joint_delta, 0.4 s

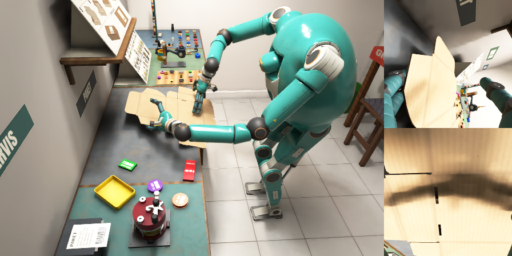R joints 68 43 -68 107 43 -84 -13, 491 -107 20, 36 -4 -93, -1 100 -4, 126, tips 0 -102 126, 12 101 130, -12 98 132. L joints 50 18 0 57 96 -47 76, 700 107 109, 63 -77 -13, -21 -33 92, 100, tips 0 59 145, 12 -58 146, -12 -58 147. Torso joints 454. Base. Camera 550 1109 838, -3 -77 -63, -100 4 0

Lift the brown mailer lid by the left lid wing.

R498494462524312507558500t500501500i500501499m500504497 L499500500499500500499499t500500500m500500499 B500500500
